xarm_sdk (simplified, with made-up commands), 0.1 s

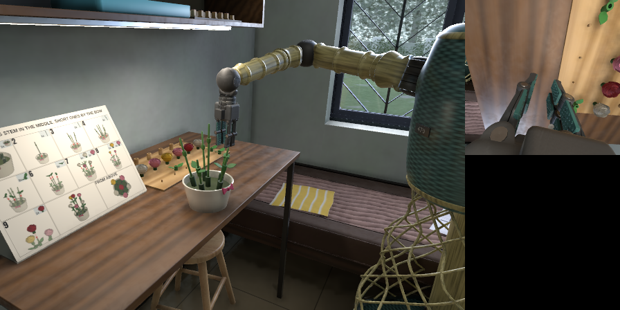R 720 -381 98, 3 -1 -100, 69 -72 3, 31. Camera 839 855 493, -11 -93 -34, -99 11 2
arm.set_servo_cartesian([719.7, -380.6, 98.2, 178.2, -0.9, 43.7])
arm.set_gripper_position(233)

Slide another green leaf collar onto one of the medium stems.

arm.set_servo_cartesian([730.1, -431.2, 87.6, 179.0, -0.2, 47.7])
